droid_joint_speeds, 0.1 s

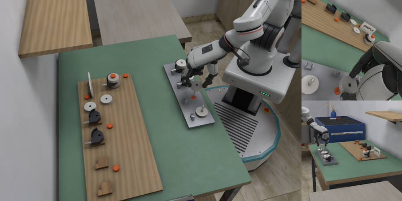R joints 7 -19 137 -56 55 64, 442 -143 102, -1 0 -100, 48 -88 -1, 23, tips 21 36 176, 21 98 178, 9 63 89, -14 61 80, -31 59 72. Torso joints 384. Base. Camera 1125 85 827, -53 -36 -77, -55 84 -1

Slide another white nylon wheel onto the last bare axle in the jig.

[0.02, 0.10, 0.06, -0.05, -0.15, 0.18, 0.94, 0.000, 0.000, 0.000, 0.000, 0.000, 0.000, 0.000, 0.000, 0.000, 0.000, 0.000, 0.000, 0.000, 0.000, 0.000, 0.000, 0.000, 0.000, 0.00]
